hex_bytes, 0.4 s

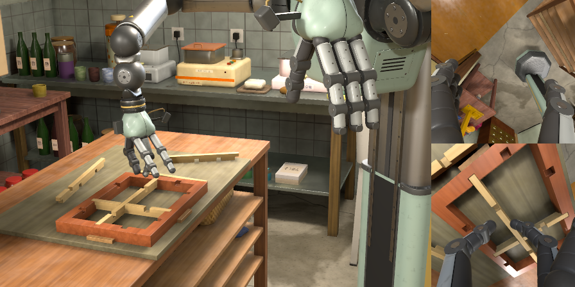R -196 534 1444, 7 99 -8, 63 -11 -77, 21, tips 0 -20 145, 23 102 130, 0 18 147, -23 102 130. L 131 204 775, 0 100 0, -39 0 92, 126, tips 0 76 145, 23 -74 147, 0 -74 147, -23 -74 147. Base. Camera 628, -1 31 95, 100 2 0

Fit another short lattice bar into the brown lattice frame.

94D7507E27BA785BAFD6A8008008008008008008008008008008008008008057FE800800800000800800800800800800800800800800800800800800800
